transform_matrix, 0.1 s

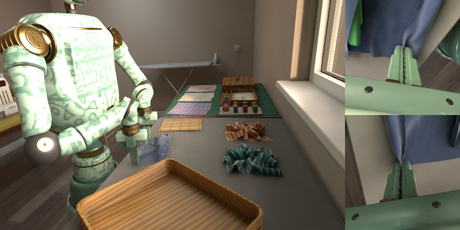R 291 -111 19, 0 -1 -100, 96 29 0, 2. L 256 102 16, -1 0 -100, -96 -29 1, 2. Base. Camera 670 -792 454, -28 90 -33, 96 27 -8
right matrix: -0.286 0.958 0.000 0.291 0.958 0.286 -0.007 -0.111 -0.007 -0.002 -1.000 0.019; gripper: 0.002
left matrix: 0.288 -0.958 -0.009 0.256 -0.958 -0.288 0.002 0.102 -0.004 0.008 -1.000 0.016; gripper: 0.002
base: 0.000 0.000 0.000

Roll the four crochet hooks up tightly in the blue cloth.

right matrix: -0.278 0.961 0.008 0.291 0.961 0.278 -0.009 -0.110 -0.011 0.005 -1.000 0.021; gripper: 0.000
left matrix: 0.288 -0.958 -0.009 0.255 -0.958 -0.288 0.002 0.101 -0.004 0.008 -1.000 0.021; gripper: 0.000
